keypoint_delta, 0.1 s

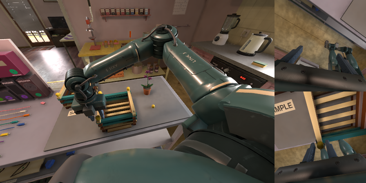R -183 375 229, 0 100 0, 97 0 23, 34. L -445 323 -41, 0 100 -1, 86 0 52, 110. Base. Head -31 43. Camera 513, 0 68 73, 100 0 0

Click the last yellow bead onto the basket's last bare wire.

R501492500 L500500500 B500500500 E499500
